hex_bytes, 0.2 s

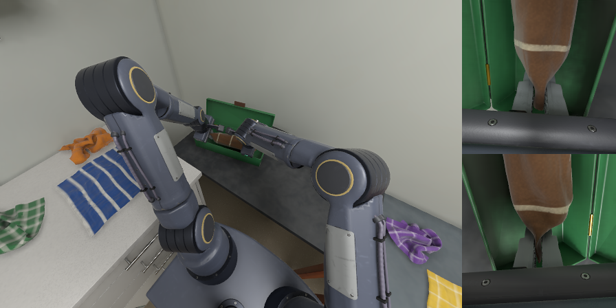R 98 584 488, 18 88 43, 34 -47 82, 6. L -97 585 569, 18 88 44, -34 47 -82, 11. Base. Camera 629, 0 79 61, 100 0 0

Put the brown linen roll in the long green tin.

7FA763869A64806804F447FB89F86059780C7FFF3C800800800
